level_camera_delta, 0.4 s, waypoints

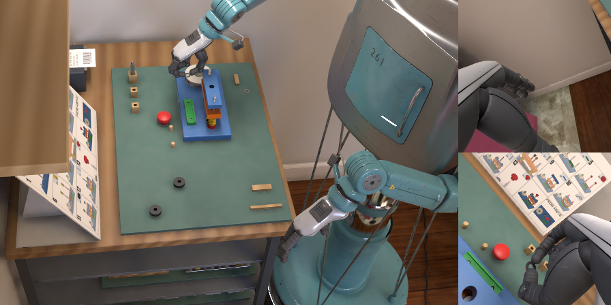R -17 1183 1274, -1 100 1, -95 -1 -32, 3, tips 18 33 106, 19 59 108, 6 44 65. L 257 1184 770, 0 100 0, 84 0 55, 96, tips 15 12 123, 21 -106 124, 4 -106 125. Base. Camera 2105, 6 76 65, 100 -8 0

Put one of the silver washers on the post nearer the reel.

R555488527500459499497t501503499i500497498m500500500 L500500500500500500500 B500500500
